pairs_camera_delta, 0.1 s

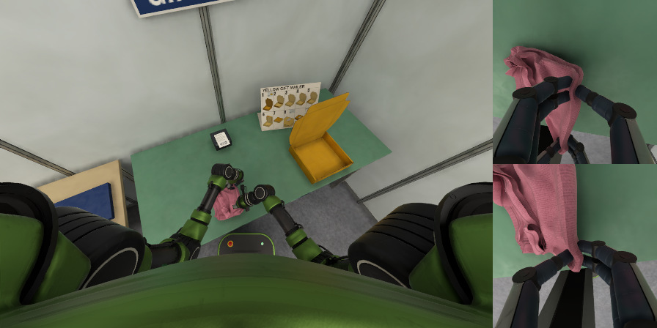R -25 230 900, -16 41 90, 95 -19 26, 3, tips 0 -9 141, 12 11 145, -12 11 144. L -68 125 954, -10 51 86, 90 -32 30, 2, tips 0 8 142, 12 -11 145, -12 -11 145. Base. Head 0 62. Camera 993, 0 -47 -88

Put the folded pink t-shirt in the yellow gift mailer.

R: position x=-9 y=-17 z=-35 rotation rx=+1.9 ry=+1.6 rz=+3.1 grip=-3 thumb thumb_x=+0 thumb_y=+16 thumb_z=-8 index index_x=+0 index_y=-14 index_z=-6 middle middle_x=+0 middle_y=-14 middle_z=-6 | L: position x=-5 y=-17 z=-33 rotation rx=+2.9 ry=+1.6 rz=+2.0 grip=-2 thumb thumb_x=+0 thumb_y=-16 thumb_z=-8 index index_x=+0 index_y=+15 index_z=-6 middle middle_x=+0 middle_y=+15 middle_z=-6
